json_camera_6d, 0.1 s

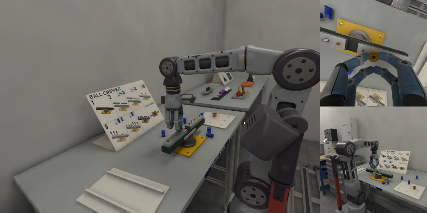R 65 86 718, 8 95 30, -32 31 -90, 19, tips 18 -17 146, 18 18 146, -18 5 142, -18 -6 142. Base. Camera 424, -8 -95 -30
{"arm": {"position": [0.065, 0.086, 0.718], "rotation": [0.945, 0.024, -0.325, -0.317, 0.310, -0.896], "gripper": 0.019, "thumb": [0.018, -0.017, 0.146], "index": [0.018, 0.018, 0.146], "middle": [-0.018, 0.005, 0.142], "ring": [-0.018, -0.006, 0.142]}, "base": [0.000, 0.000, 0.000]}

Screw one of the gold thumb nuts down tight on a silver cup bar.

{"arm": {"position": [0.070, 0.084, 0.724], "rotation": [0.647, 0.183, -0.740, -0.758, 0.253, -0.601], "gripper": 0.005, "thumb": [0.018, -0.005, 0.142], "index": [0.019, 0.001, 0.140], "middle": [-0.018, 0.000, 0.140], "ring": [-0.018, -0.001, 0.140]}, "base": [0.000, 0.000, 0.000]}
